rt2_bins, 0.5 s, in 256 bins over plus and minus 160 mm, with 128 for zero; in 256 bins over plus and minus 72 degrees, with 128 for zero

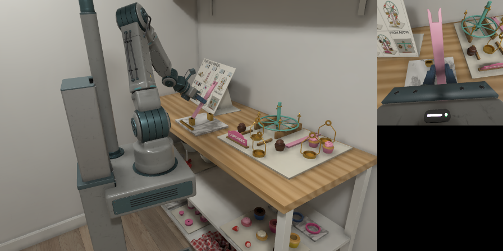R 407 371 1020, 75 11 -65, 13 -99 -1, 23. Base. Camera -108 -881 1464, 30 87 -39, 94 -35 -5

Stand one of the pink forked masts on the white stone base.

0 173 158 128 138 99 124 255 128 128 128
